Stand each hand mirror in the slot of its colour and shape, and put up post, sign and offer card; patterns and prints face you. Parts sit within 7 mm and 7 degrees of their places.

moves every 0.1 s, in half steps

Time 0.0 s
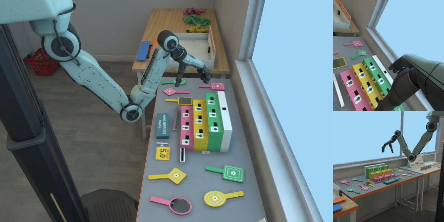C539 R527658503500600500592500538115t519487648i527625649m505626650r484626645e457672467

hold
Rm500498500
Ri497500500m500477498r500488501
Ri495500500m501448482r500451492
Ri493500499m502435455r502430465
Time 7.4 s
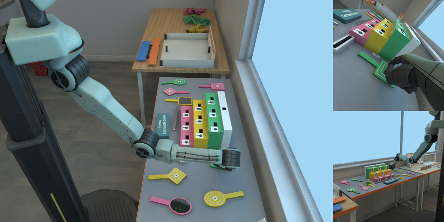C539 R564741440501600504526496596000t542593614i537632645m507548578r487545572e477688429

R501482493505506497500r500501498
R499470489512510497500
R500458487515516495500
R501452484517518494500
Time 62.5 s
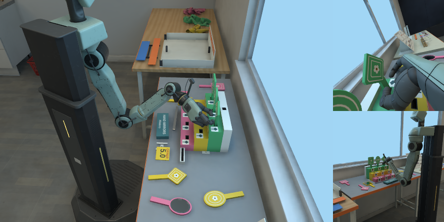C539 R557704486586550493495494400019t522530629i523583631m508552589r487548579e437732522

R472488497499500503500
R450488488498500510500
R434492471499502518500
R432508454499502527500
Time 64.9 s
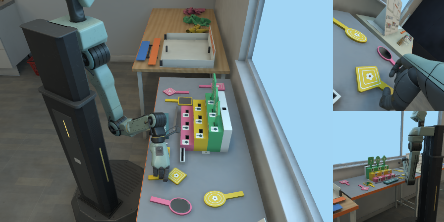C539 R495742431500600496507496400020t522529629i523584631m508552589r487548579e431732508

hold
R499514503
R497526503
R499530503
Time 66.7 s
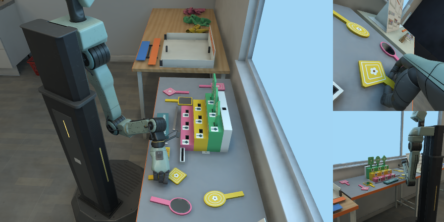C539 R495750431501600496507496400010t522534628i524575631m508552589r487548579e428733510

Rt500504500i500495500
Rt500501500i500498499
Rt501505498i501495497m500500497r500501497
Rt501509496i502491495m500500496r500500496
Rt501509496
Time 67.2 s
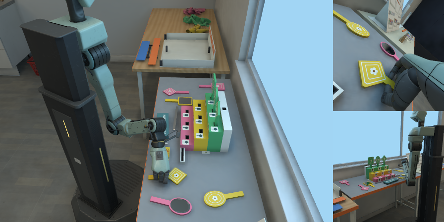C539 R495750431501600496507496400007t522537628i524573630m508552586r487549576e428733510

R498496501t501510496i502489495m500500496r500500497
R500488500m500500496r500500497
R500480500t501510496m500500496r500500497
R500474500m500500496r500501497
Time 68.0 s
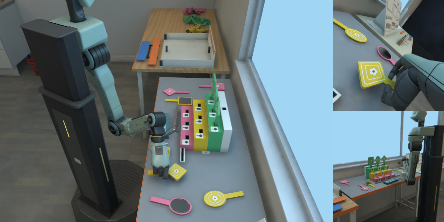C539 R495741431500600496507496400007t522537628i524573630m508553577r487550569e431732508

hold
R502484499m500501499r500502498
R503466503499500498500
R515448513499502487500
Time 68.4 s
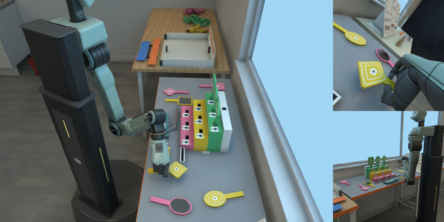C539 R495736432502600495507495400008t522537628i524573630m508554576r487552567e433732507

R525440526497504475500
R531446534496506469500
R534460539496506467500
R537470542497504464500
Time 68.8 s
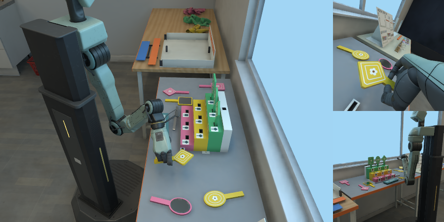C539 R504725440526596492501491400008t522537628i524573630m508554576r487552567e433732509

R537472542497504464500
R536474545497504464500
R537474547498504461500
R537472547498504461500
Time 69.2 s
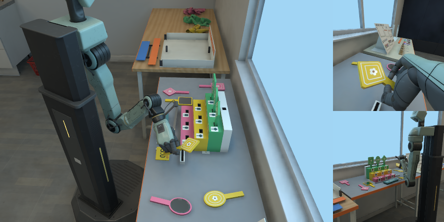C539 R513719449551585488495489401008t522537628i524573630m508554576r487552567e426734515

R539472546498502463500
R539474546498502463500
R537476547498502463500
R537476547498500463500
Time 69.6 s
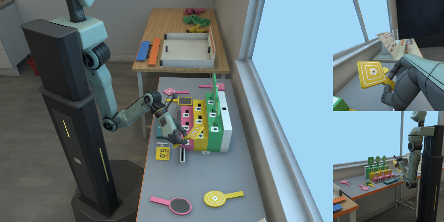C539 R523712460572568485490489401008t522537628i524573630m508554576r487552567e420735519

R537476547498500463500
R535478548500500462500
R534478546500500462500
R534478544500498462500
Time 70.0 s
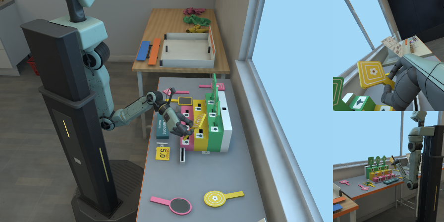C539 R532706470588545485487492401008t522537628i524573630m508554576r487552567e414735522

R533476542500498462500
R530476541502498462500
R530476541502496462500
R529480539503496463500
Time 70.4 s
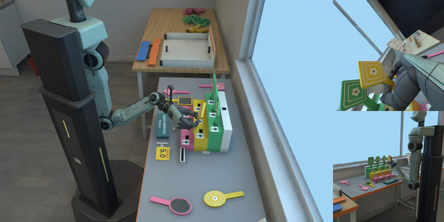C539 R539700479597518487487497401008t522537628i524573630m508554576r487552567e411735522

R528488538504496465500
R526506532502496471500
R522524527501496478500
R515530517500496487500
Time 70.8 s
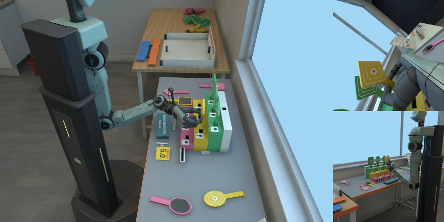C539 R544701486599498489489500401008t522537628i524573630m508554576r487552567e410735522

R508526507
R501514502
hold
hold
R500500500
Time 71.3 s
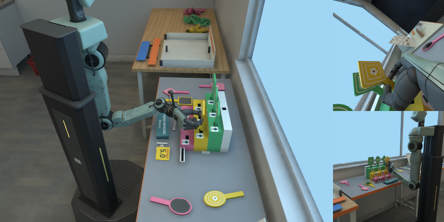C539 R545704487599497490490500401008t522537628i524573630m508554576r487552567e409735522

R500502500
R500508500501500502500
R500514500
R500518500501500502500
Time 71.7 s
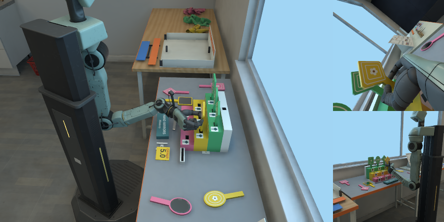C539 R545705487599498490490501401008t522537628i524573630m508554576r487552567e409735522

R500520500
R500514500
hold
hold
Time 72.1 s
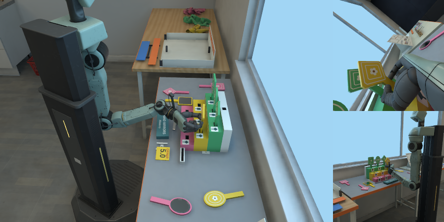C539 R545709487599499490490501401008t522537628i524573630m508554576r487552567e408735522

R500504500501500511500
R500510500500500520500
R499514498501500526500
R499514498503500530500
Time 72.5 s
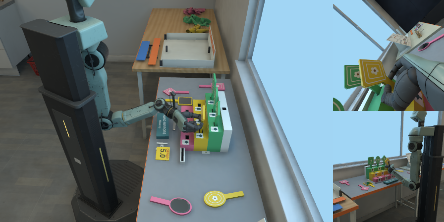C539 R545711487599511490490500401008t522537628i524573630m508554576r487552567e409735522

R498512501501500530500
R498512501501500530500
R500510500501500530500
R500508500502500528500t500508497i501492497
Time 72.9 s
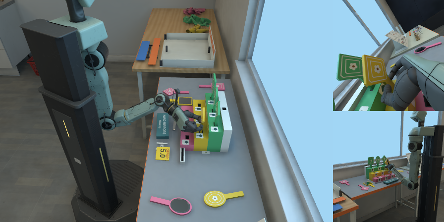C539 R545715487594534490490499401008t522537628i524573630m508554576r487552567e414735522

R500508500502500528500t500503499i500497499
R500504500501500526500t500499500i500501500
R498500501501500517500
Rt500500499i500499500
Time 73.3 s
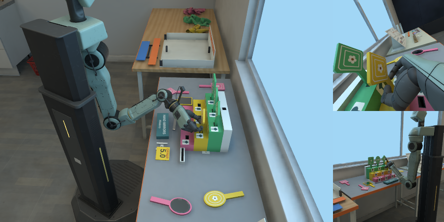C539 R544717487586550491490498400009t522536629i524574631m508554576r487552567e421735522

R492496502i500499500
R486490502t500498500i500501500
R479488503t501494500i500506499m500500501r500499501
R477488502t500490502i499510499m500499506r500498506
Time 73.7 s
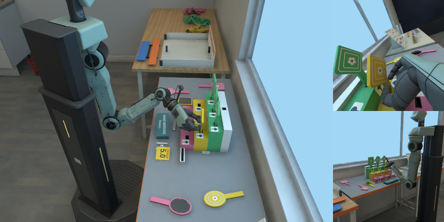C539 R541715487586550491490498400012t522533628i524576631m508554576r487552567e419735522

R485492500t500495500i499508499m500500507r500496508
Rt500499500i499504500m500500507r500497508
Rt500502499m500500507r500499506
Rm500499506r500500505
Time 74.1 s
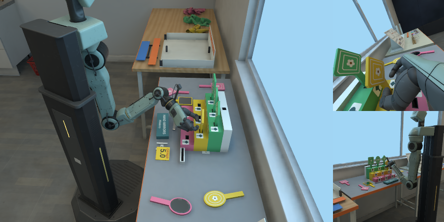C539 R539714487586550491490498400021t522529629i523583630m508554585r487548576e418735522

Rt500501500
Rm500499502
hold
hold
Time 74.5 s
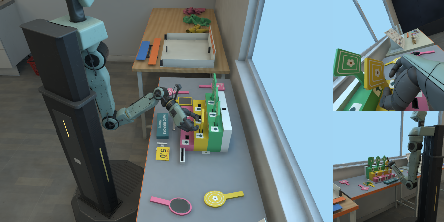C539 R539714487586550491490498400019t522529629i523583630m508552589r487548579e418735522

hold
hold
hold
hold
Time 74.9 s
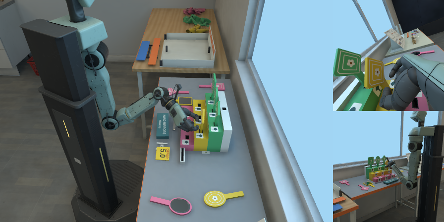C539 R539714487586550491490498400019t522529629i523583630m508552589r487548579e418735522

hold
hold
hold
hold
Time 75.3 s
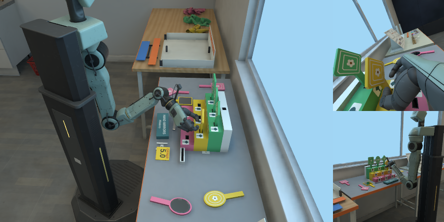C539 R539714487586550491490498400019t522529629i523583630m508552589r487548579e418735522

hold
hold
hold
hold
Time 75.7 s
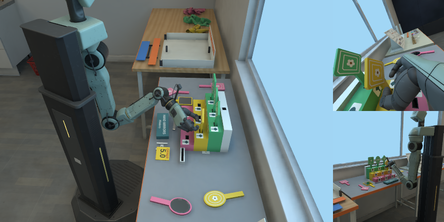C539 R539714487586550491490498400019t522529629i523583630m508552589r487548579e418735522

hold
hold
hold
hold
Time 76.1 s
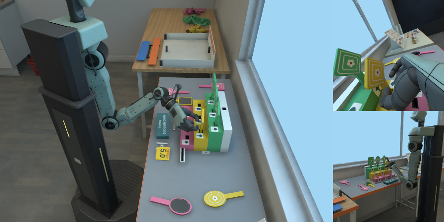C539 R539714487586550491490498400019t522529629i523583630m508552589r487548579e418735522

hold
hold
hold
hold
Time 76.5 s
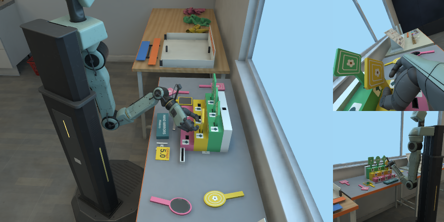C539 R539714487586550491490498400019t522529629i523583630m508552589r487548579e418735522

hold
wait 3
R487492500t500499500i500501500
R473486495499500503500
R467488471498500514500
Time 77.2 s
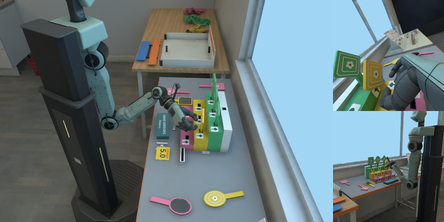C539 R537712487586550491490498400020t522529629i523584630m508552589r487548579e416735522

R469496444496502524500
R490508421495500531500
R513520408494498536500
R529524405494498536500
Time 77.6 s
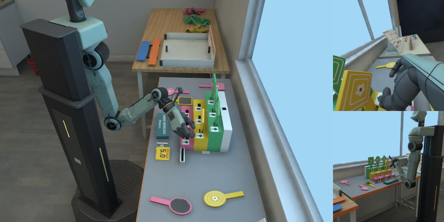C539 R533715471573568489492493401020t522529629i523584630m508552589r487548579e425734520

R538522405495498533500
R545522407497498532500
R550520408497496532500
R553520409498494529500
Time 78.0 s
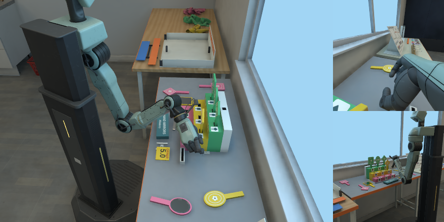C539 R542720450554584490498489401020t522529629i523584630m508552589r487548579e444730510

R555520409500494529500
R555522409500494529500
R554522411500494529500
R552520417500494529500
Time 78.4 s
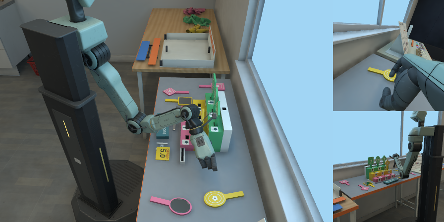C539 R553726430535594493505491401020t522529629i523584630m508552589r487548579e461720498

R547518421500492529500
R542518430501492526500
R536518439499492522500
R531518444499492522500
